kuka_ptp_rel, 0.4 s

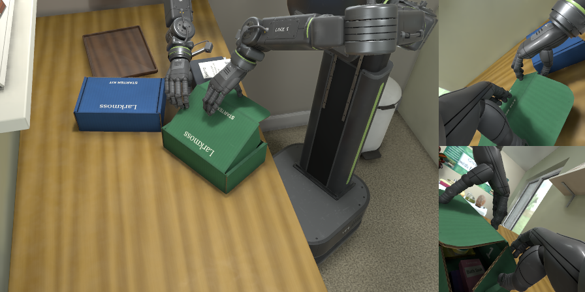R joints 98 62 -123 118 -31 -6 126, 505 -123 118, 23 48 -85, 68 55 49, 37, tips 12 15 104, 18 64 105, 3 64 106, -11 64 102, -23 66 92. L joints 118 13 -118 116 69 -59 97, 452 -37 153, -6 3 -100, -97 24 6, 81, tips 13 10 103, 18 -89 104, 3 -89 105, -11 -90 102, -24 -88 86. Torso joints 710. Base. Camera 1058 617 958, -45 -50 -74, -75 66 1

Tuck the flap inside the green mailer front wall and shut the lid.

R: PTP_REL {A1 21.88, A2 -13.14, A3 -20.66, A4 -1.87, A5 31.63, A6 -1.00, A7 -7.95}
R: GRIP(61.5)
R: SET_thumb({thumb_x -0.1, thumb_y -15.0, thumb_z -0.5})
R: SET_index({index_x 0.2, index_y 18.9, index_z 0.7})
R: SET_middle({middle_x 0.0, middle_y 15.6, middle_z -0.2})
R: SET_ring({ring_x 0.0, ring_y 15.6, ring_z 0.0})
R: SET_little({little_x 1.0, little_y 12.5, little_z -0.9})
L: PTP_REL {A1 0.10, A2 -0.22, A3 -0.52, A4 0.17, A5 -0.67, A6 0.51, A7 1.00}
L: GRIP(80.1)
SET_torso({t1 1.5})
